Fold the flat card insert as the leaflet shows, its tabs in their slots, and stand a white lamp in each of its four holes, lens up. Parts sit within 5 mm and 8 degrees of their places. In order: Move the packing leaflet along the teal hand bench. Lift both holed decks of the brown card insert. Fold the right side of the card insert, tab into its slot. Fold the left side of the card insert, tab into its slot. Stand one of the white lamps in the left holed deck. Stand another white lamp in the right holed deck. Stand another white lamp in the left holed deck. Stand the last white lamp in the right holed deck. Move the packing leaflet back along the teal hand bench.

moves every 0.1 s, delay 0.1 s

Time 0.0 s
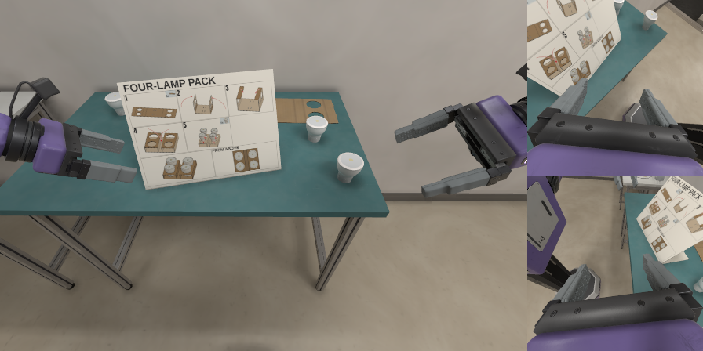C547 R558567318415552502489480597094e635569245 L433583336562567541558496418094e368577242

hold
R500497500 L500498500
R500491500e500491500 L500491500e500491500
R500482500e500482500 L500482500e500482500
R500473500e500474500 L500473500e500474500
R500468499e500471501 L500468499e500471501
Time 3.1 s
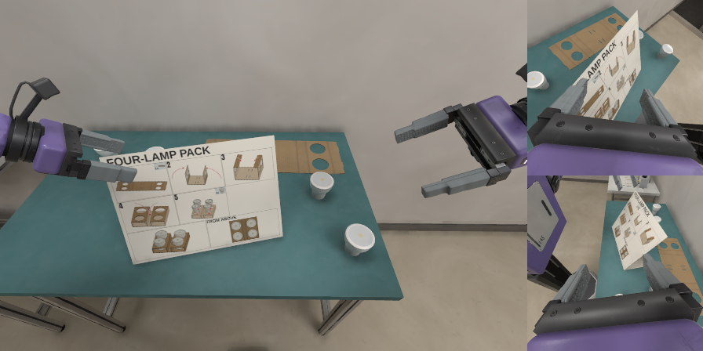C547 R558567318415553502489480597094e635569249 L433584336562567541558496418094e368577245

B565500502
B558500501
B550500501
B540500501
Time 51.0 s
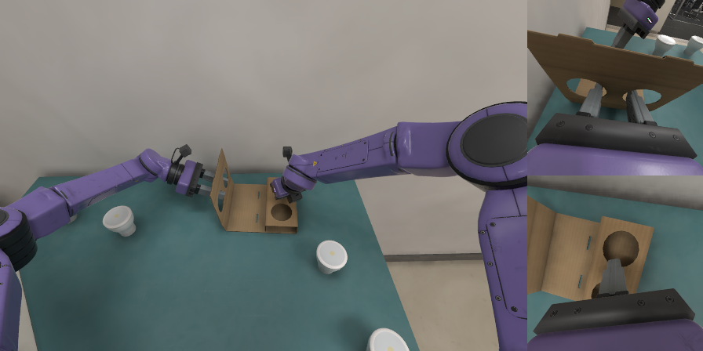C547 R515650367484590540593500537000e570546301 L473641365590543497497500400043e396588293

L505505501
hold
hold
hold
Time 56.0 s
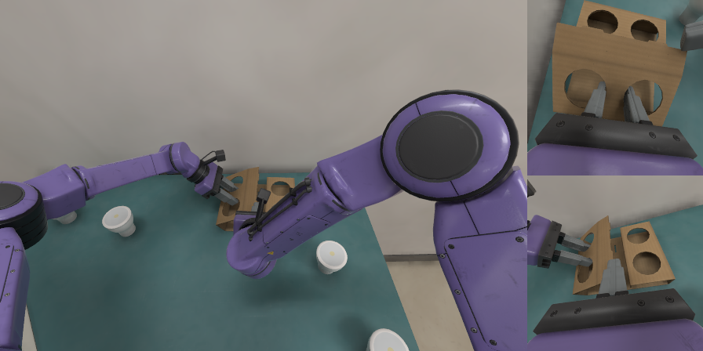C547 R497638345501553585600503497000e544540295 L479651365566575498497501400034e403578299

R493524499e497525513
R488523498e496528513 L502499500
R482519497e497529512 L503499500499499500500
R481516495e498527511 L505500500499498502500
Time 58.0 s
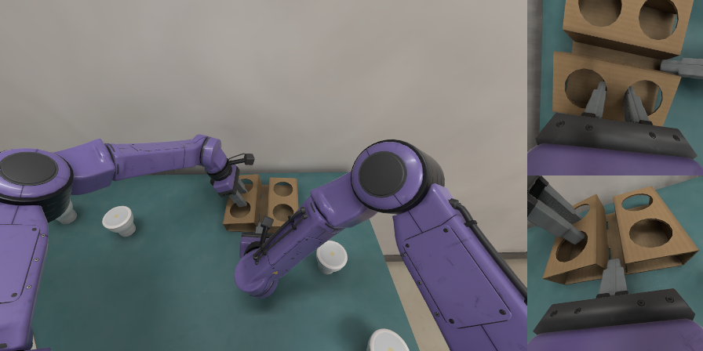C547 R499658343503553585600503495000e545561304 L485653365539592499497501400034e417567305

L503502500500500503500
R499504500499500500500 L505504500500500506500
L507505500500500508500
L507505500500500508500
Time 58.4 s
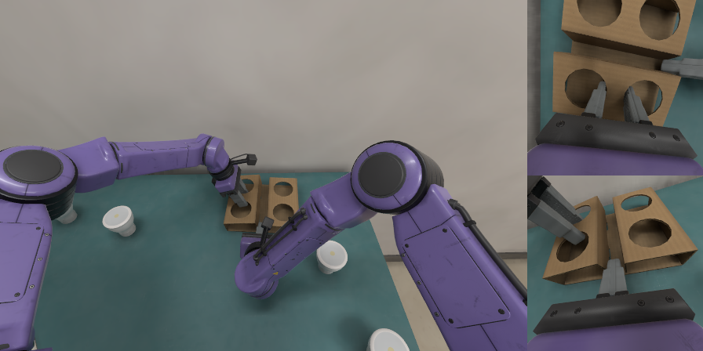C547 R499658343503552585600503495000e546561305 L486654365534594500496501400034e421566306

L506506500500500507500
L504506500500499506500
L502507500500499505500
L501507500500499504500
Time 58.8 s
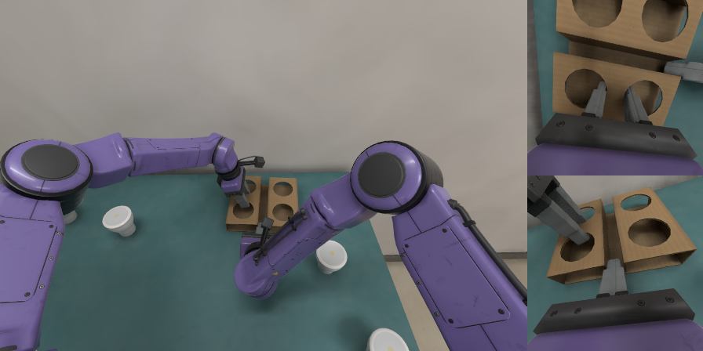C547 R499658343503552585600503495000e545561305 L487655365525597500496501400034e426564307

hold
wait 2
L500501501500500500500
hold
hold
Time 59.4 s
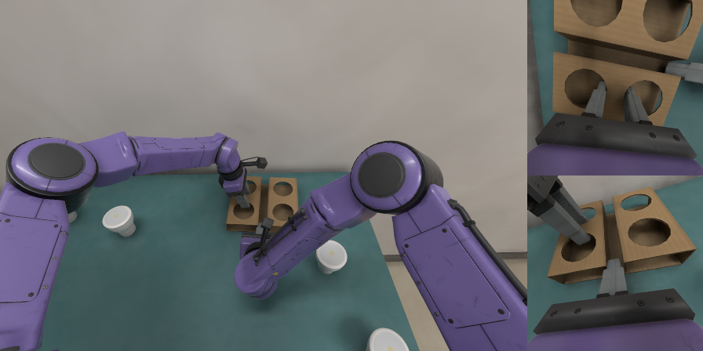C547 R499658343503552585600503495000e545561305 L487655365523597500496501400034e427564307

hold
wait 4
L500501501500500500512
hold
hold
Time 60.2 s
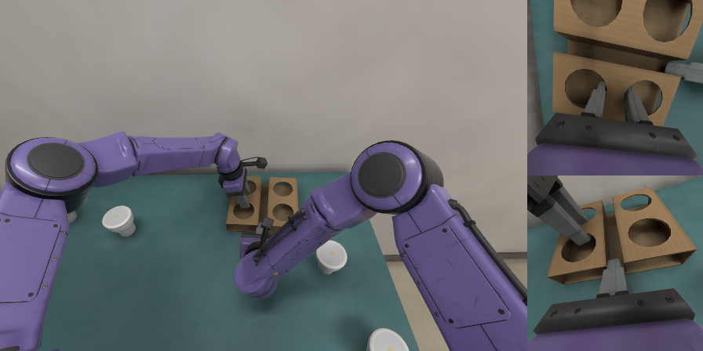C547 R499658343503552585600503495000e545561304 L487655365523597500496501400046e427564307

hold
L499498501
R499502498 L497490500499499500500
R499500495 L493480500500498500500
R499497492 L485472499500492499500
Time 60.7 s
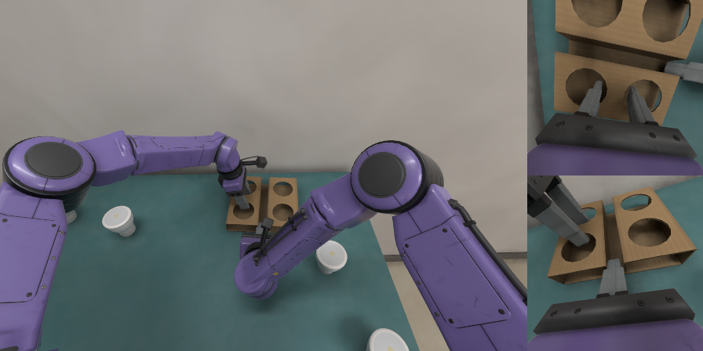C547 R499658343503552585600503495000e545561304 L486653365523597500497501400046e426563306

R499493490 L478469497502486499500
R499490488 L469472494502481498500
R499488487 L464477492503478498500
R500487486498499500500 L461483491503477498500
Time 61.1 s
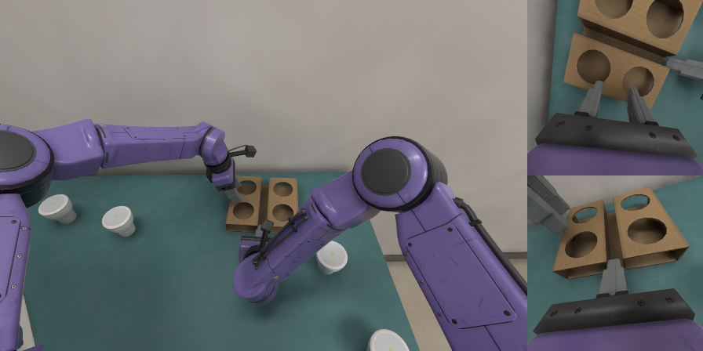C547 R499655339503553585600503495000e545558303 L477643363524597507516503401046e415554300

R501486486497498500500 L460487490503476498540
R504485487495496499500 L459489490503476498540e469479474
R507485489494495499500 L458490490503476498531e472480473
R510485492493495499500 L458491490503476498500
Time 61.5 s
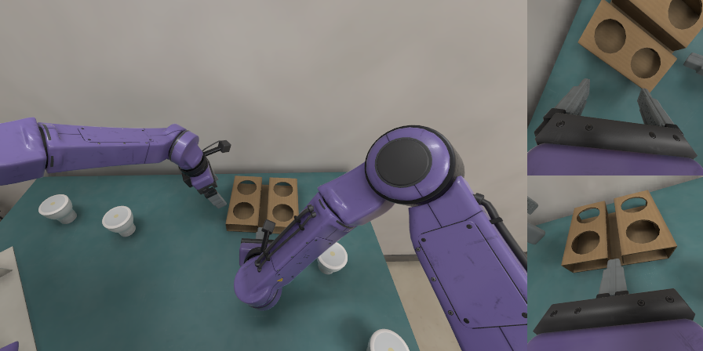C547 R500651334500557582600502499000e550553302 L463638359523596518543506410094e404547291

R512486494493495499500 L457493489503477498500
R513486497493495498500 L457493489503477498500
R513487498493495498500 L457494489503476498500
R514487499493495499500 L457494489503476498500
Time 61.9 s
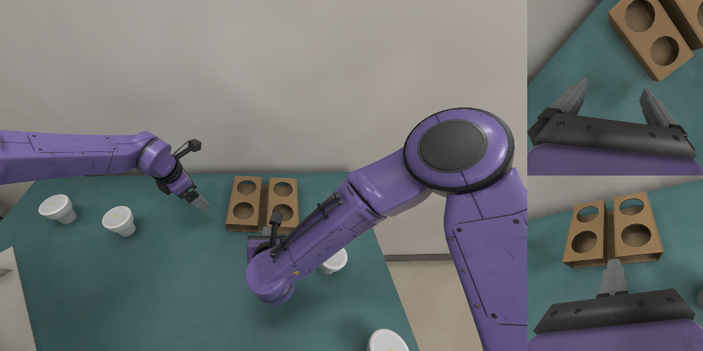C547 R503646333497563578600500504000e557549302 L450636356520594527564508423094e397543284

R515487499493495499540 L457494489503476498500e484488471
R516488500493495499540 L456494489503476498500
R515488501493495499540 L456495489503476499500
R516489501493495499540 L455495489503476499500
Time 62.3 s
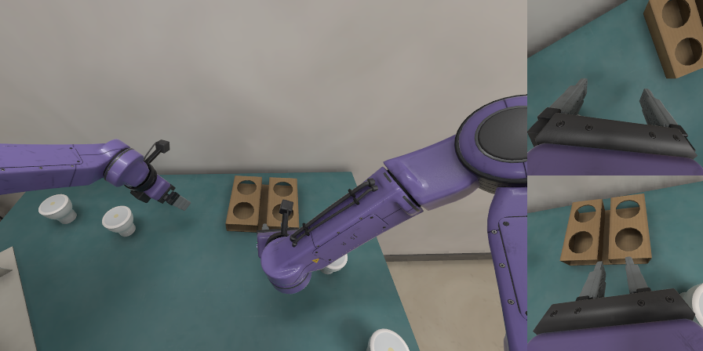C547 R509641333493570571599500511046e572543299 L434634352513592536585508448094e389538271

R515488502493495499540 L455496489503476499500
R516489502493495499518 L455496489503476498500
R516488502493495499500 L455496489503476498500
R517489502492495499500e527489484 L454496489503476498500
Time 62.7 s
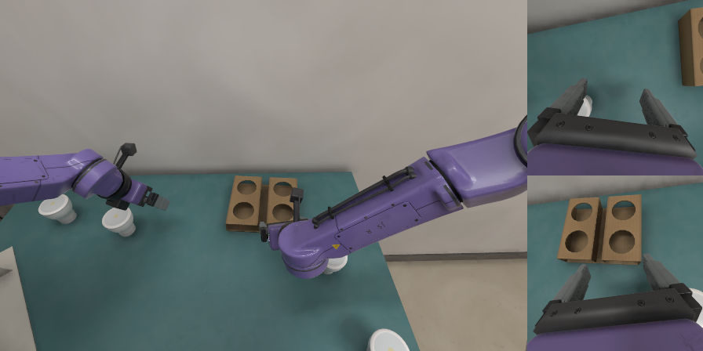C547 R514637333489576565599499517094e583540295 L419632348505590543596507474094e385537261

R516489502492495498500e525489483 L454496488502476499500
R516489503493494498500e523491483 L454496488503476499500e498492478
R516490503493495499500e523493483 L454497488503476499500e505486483
R516490503493495499500e521494484 L454497488503476499500e520472492
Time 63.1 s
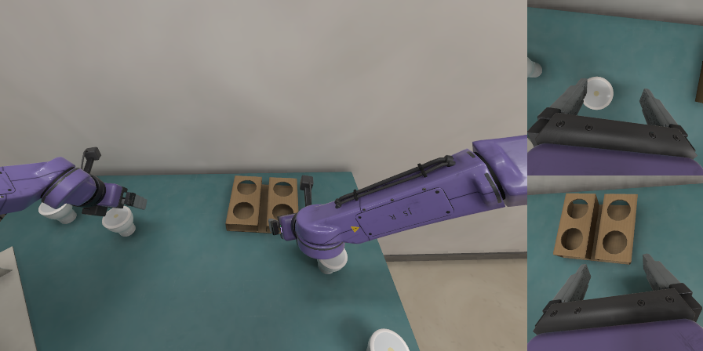C547 R520634334487581557597499523094e591537289 L404631343495589546600505502094e384535253

R515491503494496499500 L453497487503476499500e530465500
R513492503495496499500 L453496487503476499500e533466504
R512493503495497499500 L455496487503476499500e527475503
R510494503496497499500 L458497488503478499500e520484502
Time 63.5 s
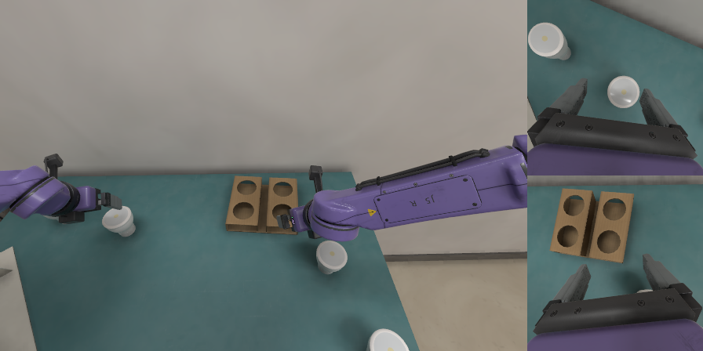C547 R524631335485585551596500528094e597535285 L388630339484587546595502530094e392525253

R507494502496497499500 L463498489502481499500e513490502
L476499493501488499500e507494501
R502498501 L488499497
L497500499500498500500
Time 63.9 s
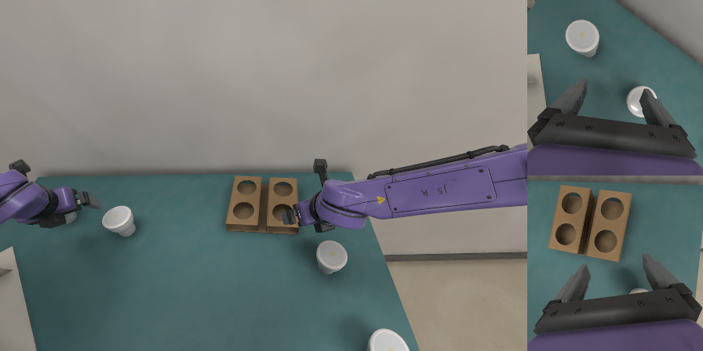C547 R527629336485587548595500530094e599535283 L379630336478587544589500546094e396522253

hold
hold
hold
B499500498
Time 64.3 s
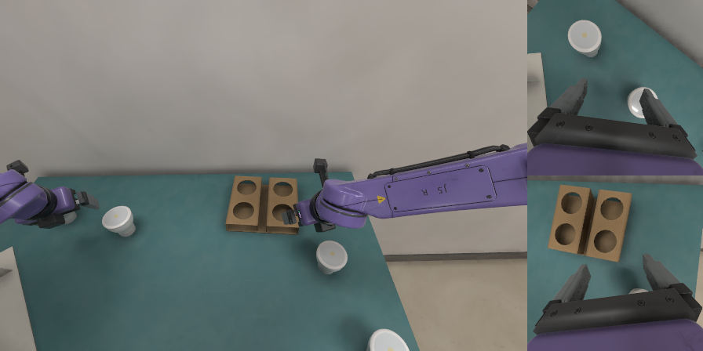C547 R527630336485587547595500530094e599535283 L378630336477587544589500546094e396522253

B490500487
B476501469
R502499497 L502498498 B462502453
L503495495 B457502448
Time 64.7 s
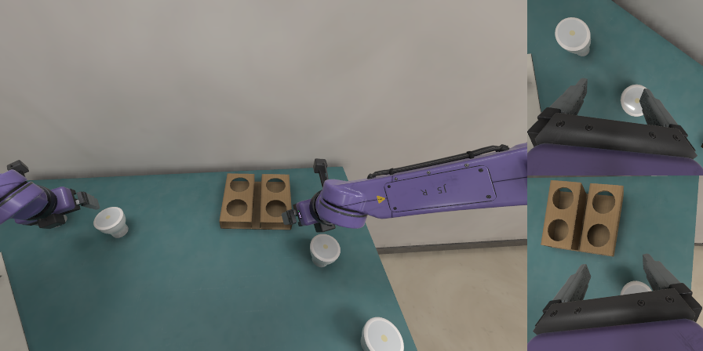C547 R527630335485587547595500530094e600535281 L379631335477587544589500546094e397522251

L503496496 B460501453
B472501467
L497504504
R496503507 L496505505
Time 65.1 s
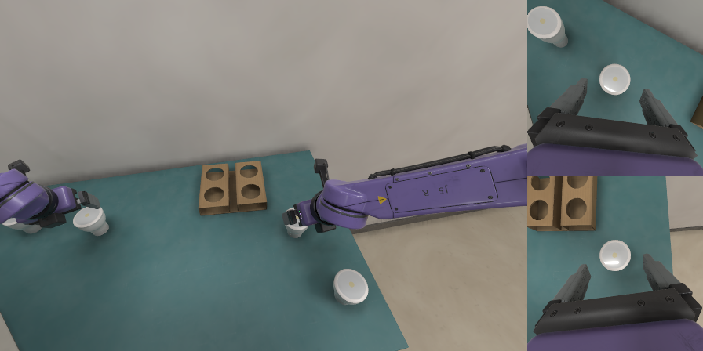C547 R527629336485586548595500530094e599535285 L379629337477586545589500546094e396522256

hold
hold
hold
L501497497
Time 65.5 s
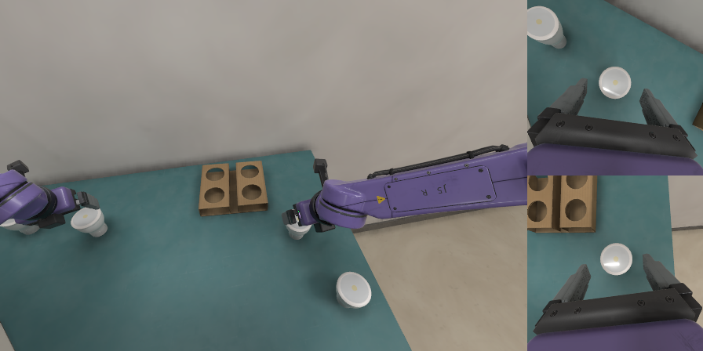C547 R526630336485587547595500530094e599535283 L378630336477587544589500546094e396522253

hold
hold
hold
hold
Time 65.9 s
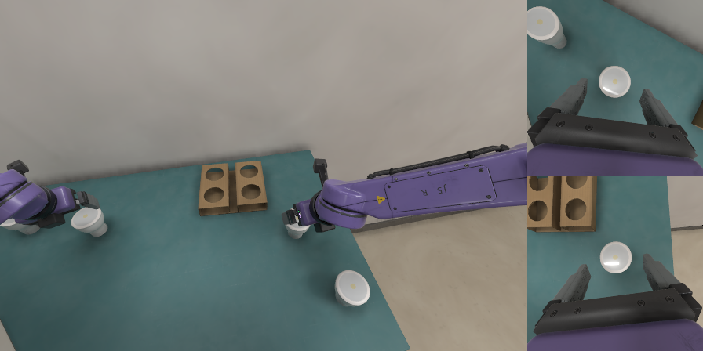C547 R527630336485587547595500530094e599535282 L378630336477587544589500546094e396522253

hold
hold
R499509500 L500509500e507499512
R499519501 L500519502e512499524
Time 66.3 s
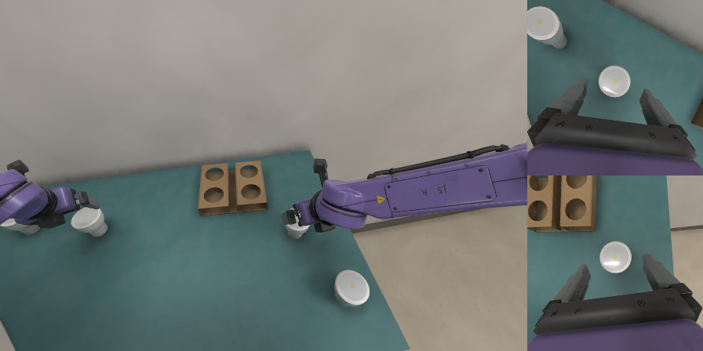C547 R526630336485587548595500530094e599535283 L378630336477587544589500546094e396522254

R498526504 L498526505e509505529
R498527508 L497526509
R496526512 L495526512
R495525513 L494526512
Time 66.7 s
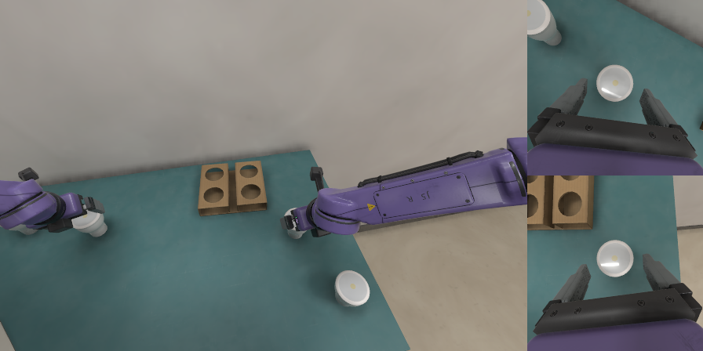C547 R526639338485587547595500530094e596539288 L377639338477587544589500546094e397525263

R495522511 L493522511
R497518509 L494517509
R499512507 L497511506
R500507504 L499507504
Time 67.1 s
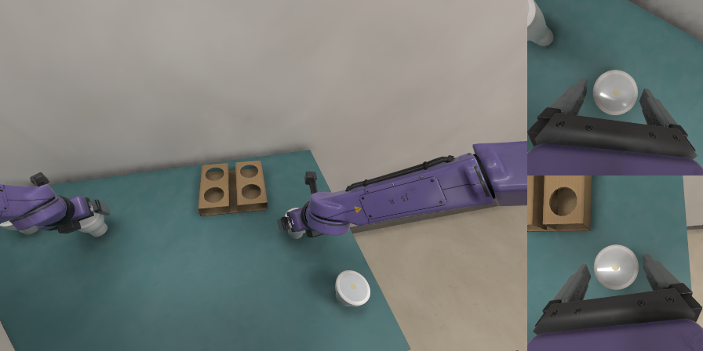C547 R524646341485587547595500530094e593544293 L376646342477587544589500546094e393531267

R500503502
hold
hold
R500500500500500500466 L500500500500500500466
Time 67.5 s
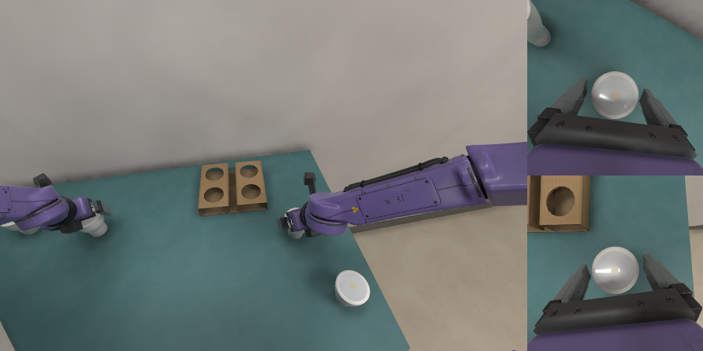C547 R524646342485587547595500530094e593545293 L375647342477587544589500546094e392532267

hold
hold
hold
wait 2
R500496500 L500492500
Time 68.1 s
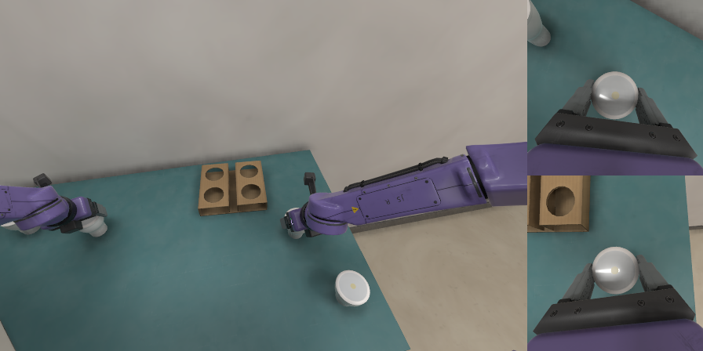C547 R524646342485587547595500530074e593545293 L375647342477587544589500546073e392532267

R500492500 L502484501500501500500
R499486501 L512474507500503500500e524479502
R499483501 L524470513500506500500e525479502
R495478505500499500500 L537470522500508500500e521484502
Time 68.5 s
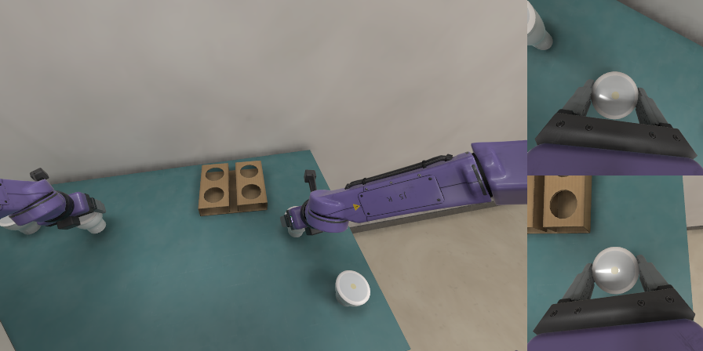C547 R524643342485587547595500530074e593542292 L378640344478587545590500544073e398527267

R490476509500498500500 L546474527500509500500e513491502
R483475515 L552479531500510500500e509496506
R478476519500497500500 L554482532500511500500e509499510
R475479522500497500500 L555485533500511500500
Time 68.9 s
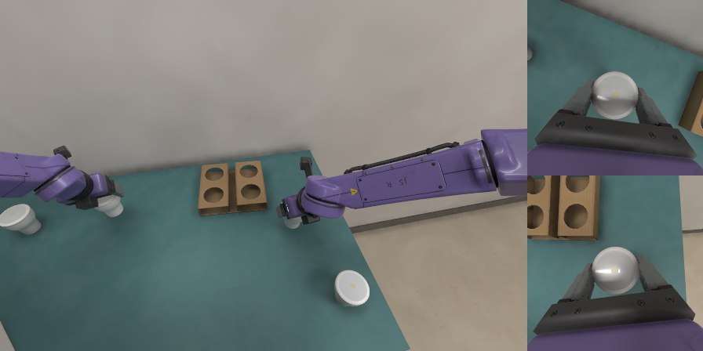C547 R519635346484587547595500532074e590539291 L395632354483587547594500533073e403524269

R474482524500497500500 L556487533500511500500
R474484525501497500500 L557489533500510499500
R473486526501497500500 L557490533501510499500
R472488526501497501500 L556492533501510499500
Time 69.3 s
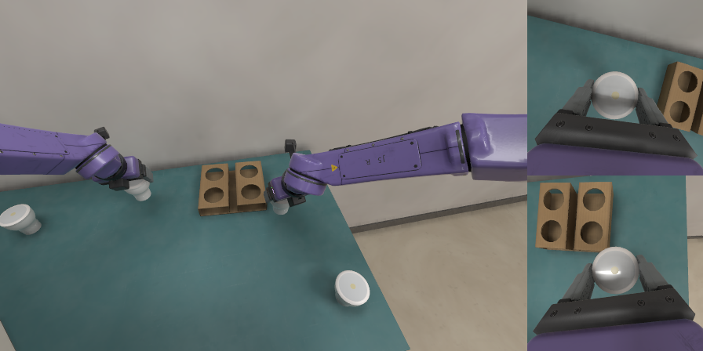C547 R511630353483587547594500535074e585539293 L411628364488587548597501523073e405525274

R471491526500497501500 L556494533501510500500
R471494526500497501500 L556496533500511500500
R471497527500497500500 L557497533500511500500e523514527
R472500527501497500500 L557500533500511499500
